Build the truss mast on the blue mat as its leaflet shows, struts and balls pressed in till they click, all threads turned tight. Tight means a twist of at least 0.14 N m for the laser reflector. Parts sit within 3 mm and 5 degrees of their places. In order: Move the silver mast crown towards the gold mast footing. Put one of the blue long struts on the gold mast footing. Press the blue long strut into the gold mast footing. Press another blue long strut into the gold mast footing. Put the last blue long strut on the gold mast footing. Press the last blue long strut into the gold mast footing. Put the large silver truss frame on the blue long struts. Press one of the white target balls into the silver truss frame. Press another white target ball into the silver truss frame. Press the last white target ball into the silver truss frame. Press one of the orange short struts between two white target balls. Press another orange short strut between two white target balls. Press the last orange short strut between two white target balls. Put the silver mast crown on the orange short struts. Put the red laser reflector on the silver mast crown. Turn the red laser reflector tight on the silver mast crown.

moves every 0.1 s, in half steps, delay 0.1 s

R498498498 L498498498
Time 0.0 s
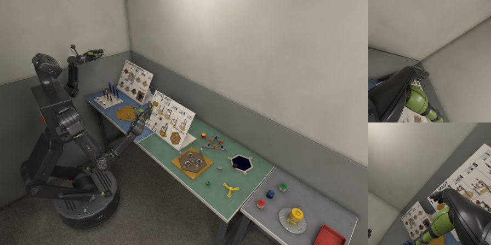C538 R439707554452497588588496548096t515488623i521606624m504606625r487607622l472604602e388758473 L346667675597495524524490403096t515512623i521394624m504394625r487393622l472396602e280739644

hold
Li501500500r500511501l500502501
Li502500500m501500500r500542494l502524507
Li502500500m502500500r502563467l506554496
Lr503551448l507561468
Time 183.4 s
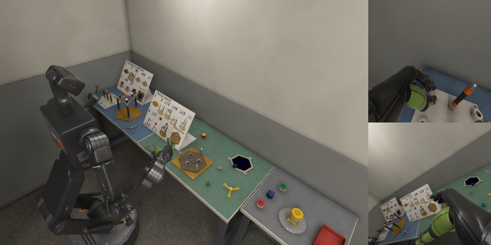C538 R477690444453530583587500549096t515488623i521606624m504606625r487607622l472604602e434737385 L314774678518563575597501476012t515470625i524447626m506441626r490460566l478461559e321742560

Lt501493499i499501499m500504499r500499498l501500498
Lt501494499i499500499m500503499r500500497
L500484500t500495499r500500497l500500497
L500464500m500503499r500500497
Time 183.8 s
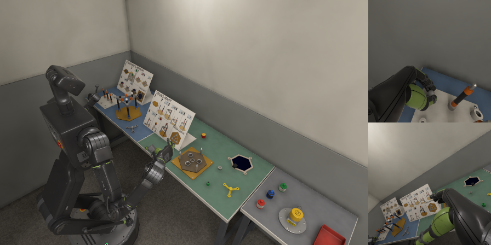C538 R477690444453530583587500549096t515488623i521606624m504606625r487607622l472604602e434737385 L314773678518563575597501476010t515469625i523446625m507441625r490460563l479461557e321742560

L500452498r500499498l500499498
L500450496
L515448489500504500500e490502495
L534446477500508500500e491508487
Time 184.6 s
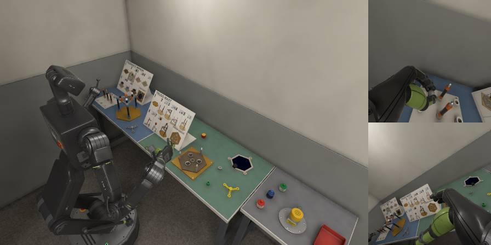C538 R477690444453530583587500549096t515488623i521606624m504606625r487607622l472604602e434737385 L329751668525563574595501467010t515468625i523446625m506441626r490459561l479459555e321746555

L574450452500516500500m500504498r500499499e511510485
L574450452500516500500r500499499e513508489
L574454452502514498500l500500499e519508490
L576458452502514498500e523508490
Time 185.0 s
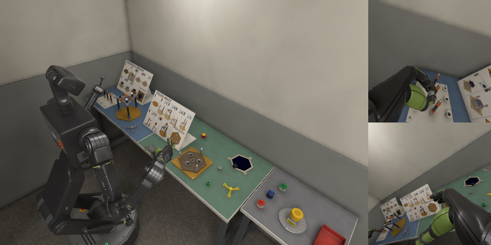C538 R477690444453530583587500549096t515488623i521606624m504606625r487607622l472604602e434737385 L345741658532562571591501458009t514468624i523446625m506441625r490458560l478459554e324748552

L578462450502514500500e527506492
L581464449500514500500e531506493
L581468449500514498500e533506493
L578470450502516498500e533504491
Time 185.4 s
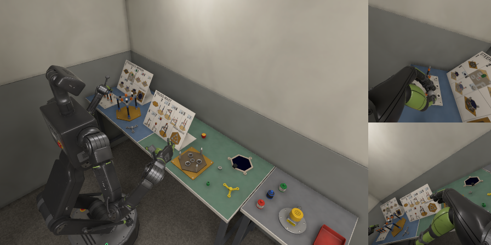C538 R477690444453530583587500549096t515488623i521606624m504606625r487607622l472604602e434737385 L363733647540562568586502449009t514468624i523446625m506441625r490458559l478459554e330750550

L576474452502514498500t499495499e533502491
L570476456500512500500t499496500e533500495
L549496468500508500500t499496499l501500501
L523522484r500500501
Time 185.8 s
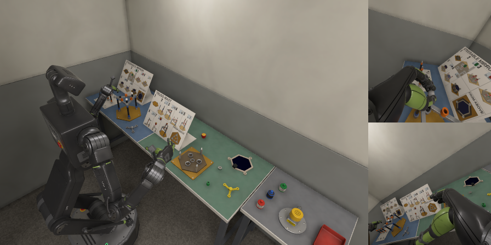C538 R477690444453530583587500549096t515488623i521606624m504606625r487607622l472604602e434737385 L378730637545561565581502442010t514469625i523447625m506441625r490458559l478460554e337750548

L506526495500502500500
L500512500
hold
hold
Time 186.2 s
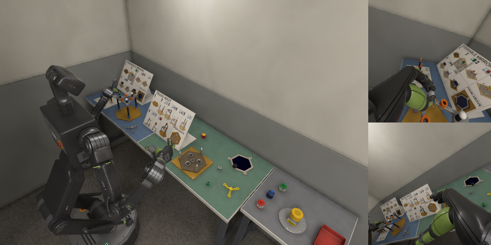C538 R477690444453530583587500549096t515488623i521606624m504606625r487607622l472604602e434737385 L379733636546561565581502441010t514469624i523447625m506441625r490458560l479460555e336751546

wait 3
L496500502
hold
hold
L498500502492500495500
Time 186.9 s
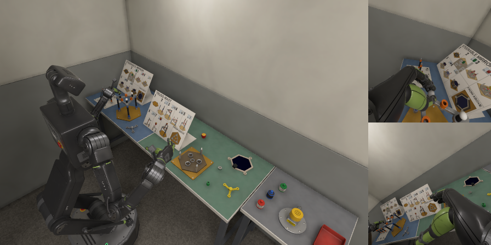C538 R477690444453530583587500549096t515488623i521606624m504606625r487607622l472604602e434737385 L378733637546561564581502441010t514469624i523447625m506441625r490458560l479460555e336751546

L500502504487500491500
L500502504485500489500
L498504504485500491500
L498502504490502495500
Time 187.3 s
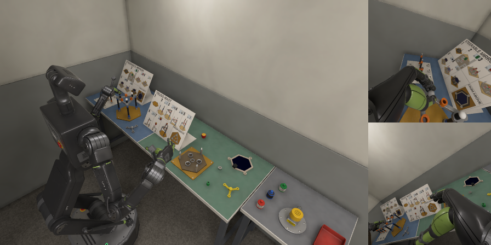C538 R477690444453530583587500549096t515488623i521606624m504606625r487607622l472604602e434737385 L379734637550564558581490442010t514469624i523447625m506441625r490458560l479460555e339750548

L498500502496502498500
hold
hold
L498508500496498500500
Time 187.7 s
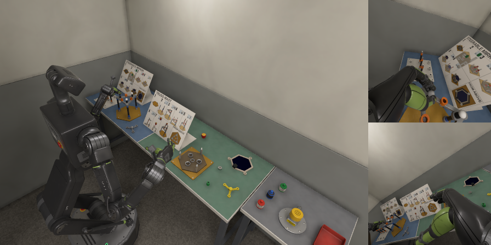C538 R477690444453530583587500549096t515488623i521606624m504606625r487607622l472604602e434737385 L379734637551565556580488441010t514469624i523447625m506441625r490458560l479460555e339750548

L498518500494498499500
L498514502496500500500
hold
L498500500
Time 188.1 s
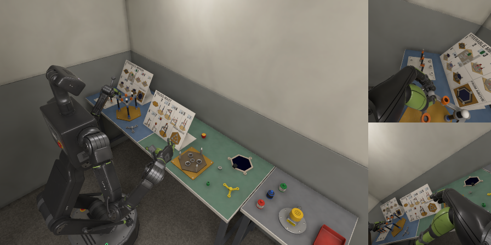C538 R477690444453530583587500549096t515488623i521606624m504606625r487607622l472604602e434737385 L378737637551566555580487442010t514469624i523447625m506441625r490458560l479460555e340750547

hold
hold
hold
Lt501491498i500502500m500506498
L500502500t501487497i499503499m500507497r500500498l500500499
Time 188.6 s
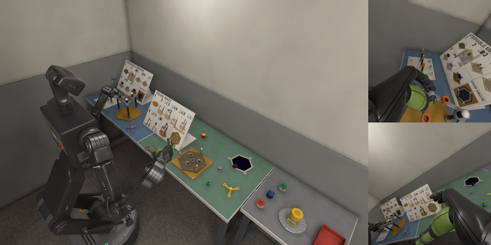C538 R477690444453530583587500549096t515488623i521606624m504606625r487607622l472604602e434737385 L379737637551566555580487442010t514469624i523447625m506441625r490458560l479460555e340750547

L500506500m499508497l500500498
L498512500t501487496i499504498m499509496r500499497
L498516500t501487496l500499498
L498520500t500485495i499505498m500510496r499499498
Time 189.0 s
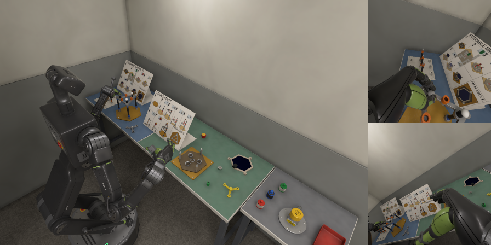C538 R477690444453530583587500549096t515488623i521606624m504606625r487607622l472604602e434737385 L379738637551566556580487442008t515467624i523447625m506442625r490458558l479459553e339750546

L500524500t499483494i499506498e490504495
L500526500t499482494m499510496
Ll500500499
Lt498483494
